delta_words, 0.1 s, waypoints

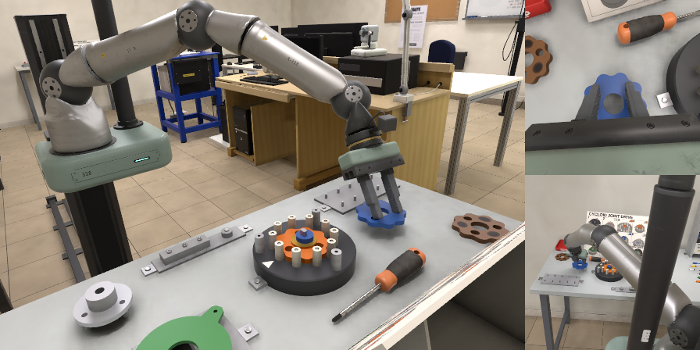R 214 340 580, 22 83 -51, -92 0 -39, 35. Base. Camera 389, -2 40 92, 100 6 0

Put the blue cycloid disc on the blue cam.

R left 24 up 46 near 11 ccw 12 close 35 B501500500
